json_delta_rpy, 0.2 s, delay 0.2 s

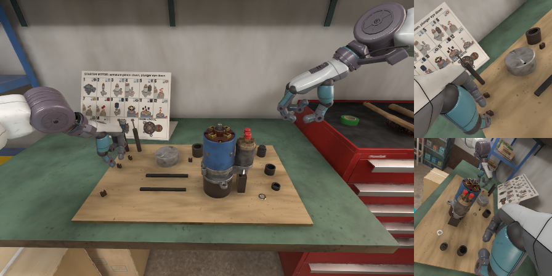R 734 -251 206, 0 0 -100, 23 97 0, 7, tips 24 39 134, 26 78 136, 9 54 93. L 751 325 52, 0 0 -100, -97 25 0, 8, tips 21 -38 154, 24 -78 155, 9 -54 93. Base. Camera 256 2 437, 86 2 -52, 2 -100 0

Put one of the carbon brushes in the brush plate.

{"left": {"position": {"x": -0.1, "y": -0.2, "z": -4.2}, "grip": 0.07}}
